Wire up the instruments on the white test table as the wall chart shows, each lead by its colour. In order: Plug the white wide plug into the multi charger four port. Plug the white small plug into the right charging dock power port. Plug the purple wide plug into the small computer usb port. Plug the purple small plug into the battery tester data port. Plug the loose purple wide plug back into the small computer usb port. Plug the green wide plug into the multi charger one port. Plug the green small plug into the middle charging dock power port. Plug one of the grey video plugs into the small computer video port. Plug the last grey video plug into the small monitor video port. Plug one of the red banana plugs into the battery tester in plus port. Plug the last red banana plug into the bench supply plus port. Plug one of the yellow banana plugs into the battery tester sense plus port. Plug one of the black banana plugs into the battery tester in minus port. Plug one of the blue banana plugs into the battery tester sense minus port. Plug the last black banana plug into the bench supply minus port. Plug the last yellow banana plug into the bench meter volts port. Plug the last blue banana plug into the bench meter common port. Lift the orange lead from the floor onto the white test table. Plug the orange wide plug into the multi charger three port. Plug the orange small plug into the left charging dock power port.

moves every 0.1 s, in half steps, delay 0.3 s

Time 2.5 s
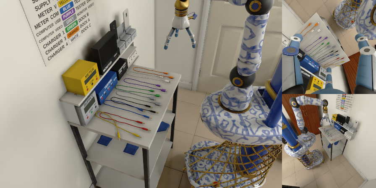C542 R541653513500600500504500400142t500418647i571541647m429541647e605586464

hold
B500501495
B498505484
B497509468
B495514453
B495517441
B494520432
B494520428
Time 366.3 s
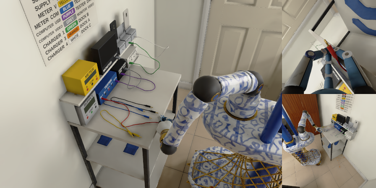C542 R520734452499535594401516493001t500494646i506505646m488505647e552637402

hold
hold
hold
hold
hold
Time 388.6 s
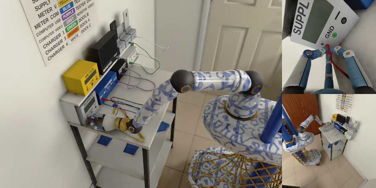C542 R425725447409521537519598492004t500490647i509506647m491504646e534650430

R496500502i470482474
R493500502
R489502504
R488502506
R487502507
R484502508
R481502508t500522486i471480475
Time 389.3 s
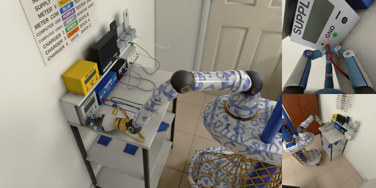C542 R425725446409521537519598492003t500491646i509506647m492504645e534651430

R480502509t500523486i470482476m527485478
hold
hold
R481502508
R480502509t500525483i467480471m529483474
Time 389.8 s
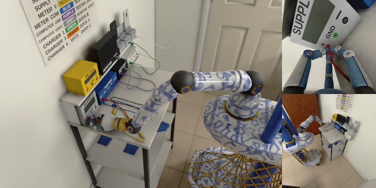C542 R424725447409521537519598492003t500491645i509506647m493504645e534651430

Rt500526483i467479470m530482473
R484502508
hold
hold
R491502505t500520488i473483479m524486481
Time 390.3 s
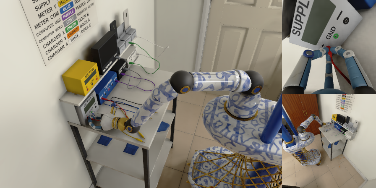C542 R423725447409521537519598492003t500491645i509507647m493504645e534652430

R495502503t500507497i490494495m509495495
R496502502t500499500i501500500m500501500
R497502500i501501500m500501500
R500500500t500499499i501501499m499500499
R504500498t500499499i501501499m499501499
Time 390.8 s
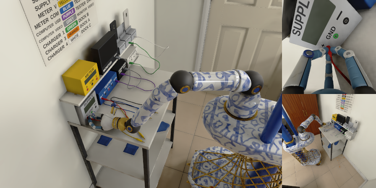C542 R423725447409521537519598492004t500490646i509507647m492504646e534651430

R511498496t500495500i505503500m495503500
R519496492t500491500i507503500m492505501
R527494488m493504501
R531492486501500498500t500496501i503501500
R530488488507498488500i501500500
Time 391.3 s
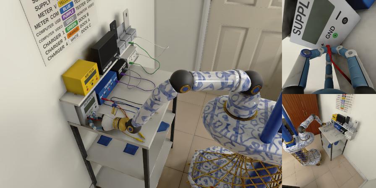C542 R425725447409521537519598492014t500485646i513509647m488507645e534650430

R527484488516492477500e520452485
R531472484525484466500
R537460479532476457500
R539454477537468453500
R537456476539460452500
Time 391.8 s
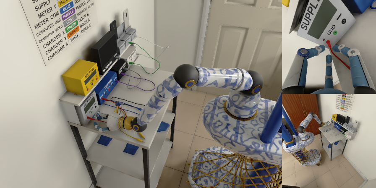C542 R433722443410528535530595501025t500479647i518511647m482510646e537642428

R536464475536452452500
R536470475532448454500
R533478478529446457500
R530484478529444457500
R532490479528444456500
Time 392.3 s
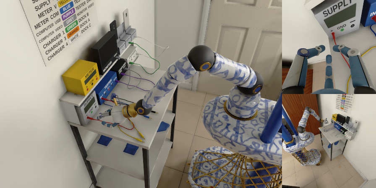C542 R443712436418554517555570546025t500480647i518510647m482510646e549621427

R532494482526442457500
R533496488525440459500
R532500492526440462500
R532500492526438462500
R532500492523436462500
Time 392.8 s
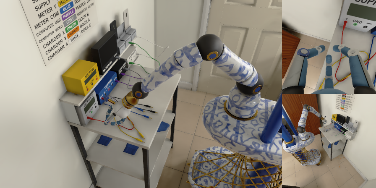C542 R451710430436577499543537582025t500480647i518510647m482510646e556612431

R533500493519436464500
R535502495513434464500
R538500494510432465500
R538500494506432467500
R539500496501432467500
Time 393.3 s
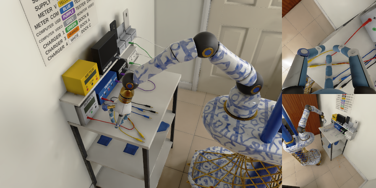C542 R462711427471595490492508599025t500480647i518510647m482510646e553613437

R541500497496430466500
R543500501492430465500
R542500498488434467500
R537500499486444473500
R528500500485456478500
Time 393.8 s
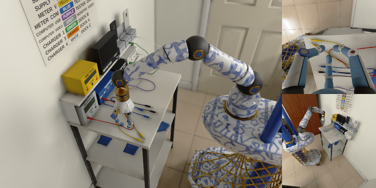C542 R474710426507599486438515577025t500480647i518510647m482510646e547620443

R518500499487470484500
R512502502492482491500
R506500499497492495500
R503500500
hold
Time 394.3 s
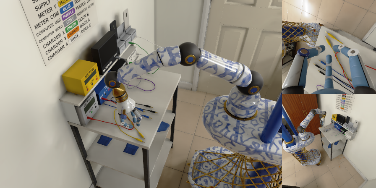C542 R482710426531593483418536544025t500480647i518510647m482510646e541629446

hold
R502512491
R503528480500502500500
R506542474500504500500
R508548473
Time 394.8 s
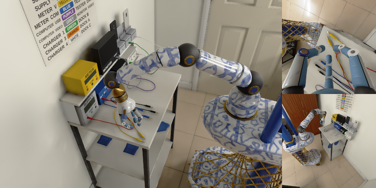C542 R483710426533593483417537542025t500480647i518510647m482510646e540630447

R512552476499504502500
R515552478499504502500
R514544486
R512536489502502501500
R508524493
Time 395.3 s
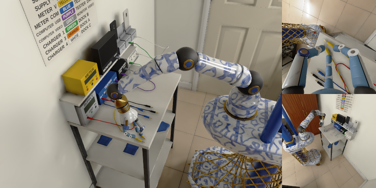C542 R485722420533593482419538544025t500480647i518510647m482510646e539633444

R505514497
R504508501
Rm500501501
hold
hold
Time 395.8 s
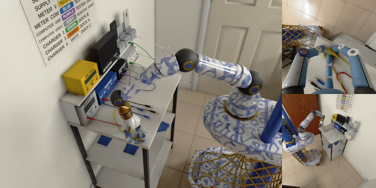C542 R487729417532593482419537545024t500480647i517509646m483509646e538633443

R503504500t500505500i497500501m502499501
R501502498i497499501m503499501
Rt500506500i497499501m503499501
R502502501t500505500i496499501m504499501
R502500501t500505500i496499501m504498501
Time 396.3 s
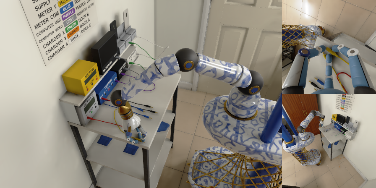C542 R487729417532593482419537545019t500482647i516508646m484508646e538633443

Rt500506500i496498500m504498500
Rt500499500i495498500m505498500
Rt500502499i498499499m502499499
Rt500505497i495497497m506497497
Rt500508497i493497496m508496496
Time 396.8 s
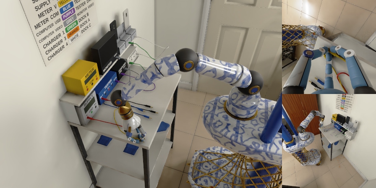C542 R488729417532593482419537545008t500489647i511506647m489506647e538633443

Ri493497496
Rt500504498m507497496
hold
hold
R500492500
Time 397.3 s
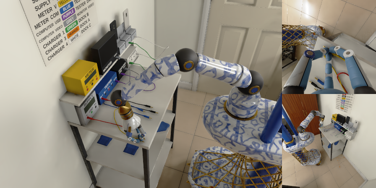C542 R488729417532593482419537545002t500493645i509504646m491504646e538633443

R502484504
R510474513500498503500
R521468522500496503500
R538474530503494505500
R551486536505494507500
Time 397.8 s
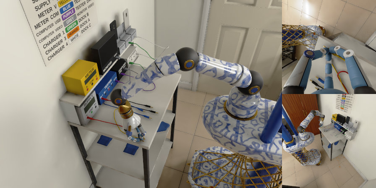C542 R488727418532593482419537545001t500493645i509504646m491504646e539632443

R559496535504494508500
R562504531504494508500
R564508525505492507500
R566512520505492507500
R567514512505492507500
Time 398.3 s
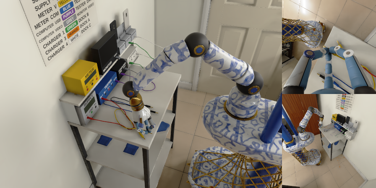C542 R499723426527595486414530542001t500493645i509504646m491504646e547618446

R566516504504492508500
R561516497503494505500
R552516493502496504500
R536512493
R521506496
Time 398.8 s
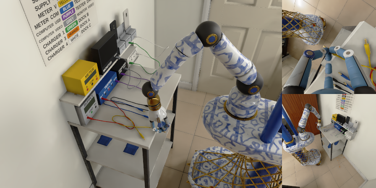C542 R516727430520598491410522537001t500493645i509504646m491504646e558607447

R510502497
hold
hold
hold
Rt500501499i495499497m504499497
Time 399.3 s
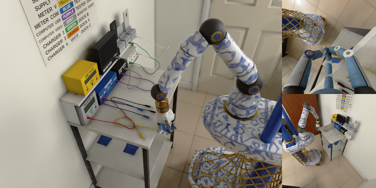C542 R523729429519598492409521536001t500493645i509504646m491504646e561605446

R499500502502500501500t500495500i501502499m499502499
R496498502502500504500t500489502i507505501m493505501
R496498502502500504500t500488502i509506501m491506501
R495494503504500508500
R489492504506500512500t500496500
R483490505508500516500
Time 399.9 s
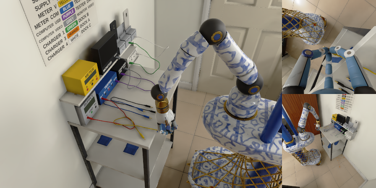C542 R523729429518598493409519536007t500488645i510506645m490505645e561604445

R482490506508500519500
R484488508508500519500
R485490506508500519500
R489494504506500512500
hold
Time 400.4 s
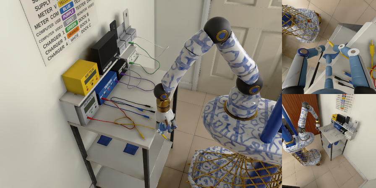C542 R520728430509600497407509537025t500480646i518510646m482510646e565602443

hold
hold
R503510500502500501500
R501524498
R501534498503500502500
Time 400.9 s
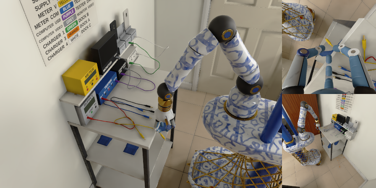C542 R517726431498600501407497537025t500479646i518510646m482510646e568600441

R501538498505500504500
R501542498
R498540499
R499536502502500501500
R502530501
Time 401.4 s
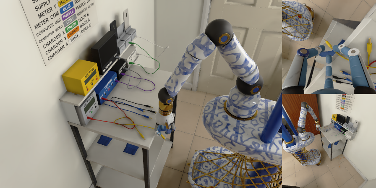C542 R517733431496600504407495537025t500479646i518510646m482510646e564603438

R500520500
R499512502
hold
hold
hold
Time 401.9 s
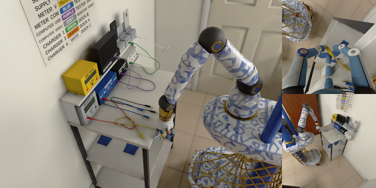C542 R517742431496600505407494537025t500479646i518510646m482510646e558608436

R498500499502500501500t500505500i496498500m504498500
R496500499
Rt500505500m504498500
Rt500505500i496498500m504498500
Rt500505500m504498500
Rt500505500i496498500m504498500
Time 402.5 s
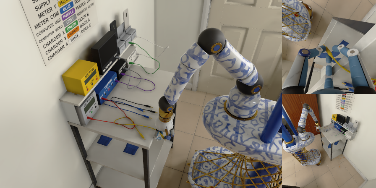C542 R516742431495600506407493537019t500483646i516509646m484509646e558608435

Rt500505500i496498500m504498500
Rt500505500i500500501m502499500
Rt500502499i496498498m504498498
Rt500504497i492495495m508496495
hold
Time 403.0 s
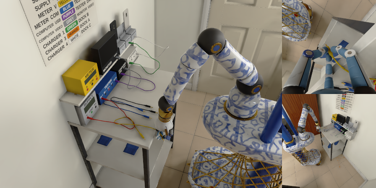C542 R516742431495600506407493537008t500490647i512507647m489506647e558608435

Ri493496496m506496496
Ri493497497m506497497
hold
hold
hold
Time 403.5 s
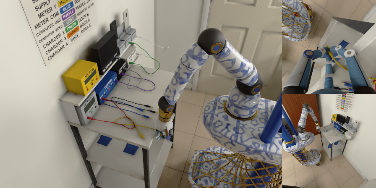C542 R516742431495600506407493537006t500491646i511506646m490505646e558608435

hold
R507486498500506500500t500505497i492497495m508497496
R517468495498512499500t500508495i487494492m512494493
R530438491494522498500t500509495m513494492
R539412490492534497500
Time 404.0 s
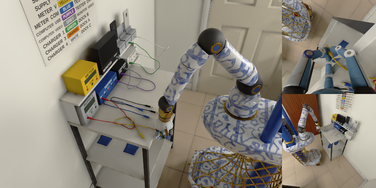C542 R516742431495600506408493537006t500491646i511506646m490505646e558608435

R528392500490550503500t500508496
R507386511488560511500i487494493
R478402528488566518500
R455424541487568523500
R435450553487568526500
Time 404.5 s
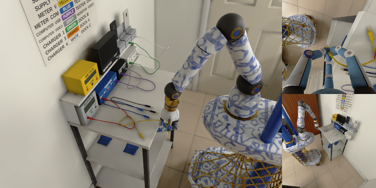C542 R523721430494600501423495564005t500492645i510506646m490505646e574597438

R424468560488568528500
R416484566488566531500
R413494571487564533500
R412502575487564536500
R412510578486564537500
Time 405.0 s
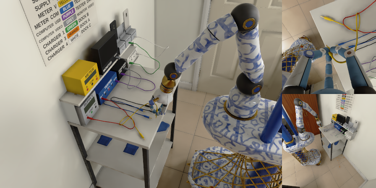C542 R510706440475597498470494595005t500492645i510506646m490505645e586591443

R418512578486562540500m513495493
R425512578486560543500
R432510576484560543500
R440510575481560543500
R447512573478558544500
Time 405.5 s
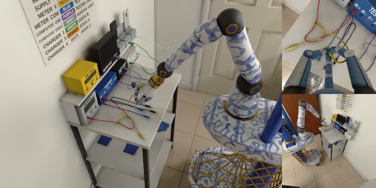C542 R484707462446583510532510594005t500492645i510506646m490505645e575595445

R454514568475554544500e454536548
R457520563469550545500e455540553
R460524557465546544500
R465530554461540543500
R466532549458536543500t500507496i486494492m513496493
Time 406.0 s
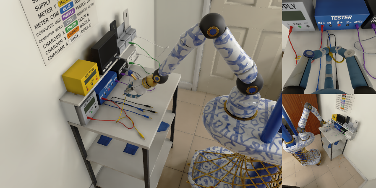C542 R470710479430566527563541566004t500492645i510506646m490505645e563603455

R465538547455534544500
R466540542455532544500
R467536535458526540500
R470528528464520535500
R479520517474512526500
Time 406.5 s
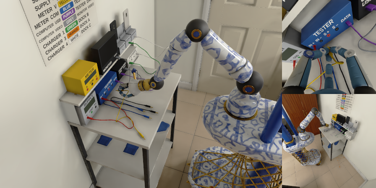C542 R459718495419548535555582514004t500492645i510506646m490505645e553617473

R487512507485506516500
R495504503493502509500
R499500502
hold
hold
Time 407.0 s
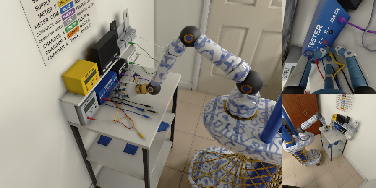C542 R453723501415537537535593486004t500492645i510506646m490505645e549630486

Rm514497493
hold
R497500500e502504507
R492502501502500501500e502512514
R489502501503500502500e500516516
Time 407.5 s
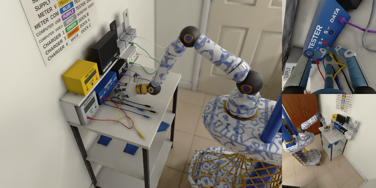C542 R453723501414537536534593485004t500492645i510506646m490505645e549631487

R490502503502498504500e500516516
R489500504502498504500e500516516
R489500504502498504500
R489500504
R489500504
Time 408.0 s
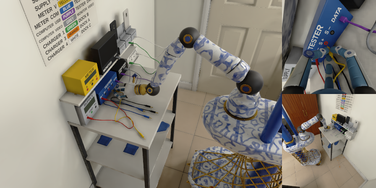C542 R451723501414535537532594487004t500492645i510506646m490506645e549634489

R489500504
R491500505
R491498505
R489498504
R490500503
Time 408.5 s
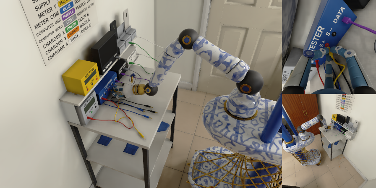C542 R448724502413533536531594487004t500492645i510506646m490506645e549636491

hold
R496500502t500506497i485494491
hold
hold
Rt500503499i492497496m507498497
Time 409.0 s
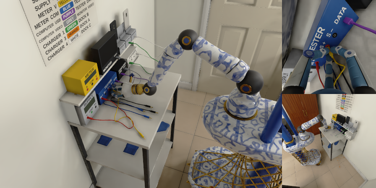C542 R447724503413533536531594487004t500493645i510506646m490506646e549637491

Rt500500499i500500501m501500500
Rt500499500i501500500m499500500
Rt500498500i501501500m499501500
Rt500498500i501501499m499501499
hold
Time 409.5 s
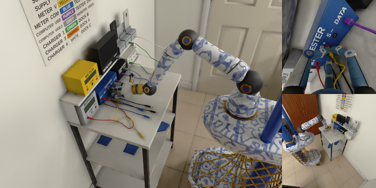C542 R446724503413533536531594487007t500492645i511507646m489506646e549637491

hold
hold
R501500498502500504500
R503504500504500511500t500498500
R504508498506500515500t500497501i499499501m500500501
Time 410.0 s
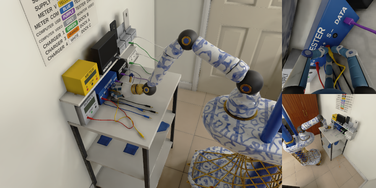C542 R446724503413533536531594488010t500490645i513508646m488507645e548637491

R504508498508498516500i500499501
R504504498506498512500e499530517
R503502500t500499500
R503502500500500503500m499500500
Rt500499500
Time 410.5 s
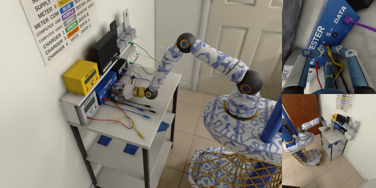C542 R447725503410523537521597492012t500487646i513507647m488508646e547642492

hold
Rt500502501i497498500m502499501
R502498501t500503501i496498500m503498501
R502498501500498500500t500504500i495498500m504498500
Rt500499500i499500500m505497500
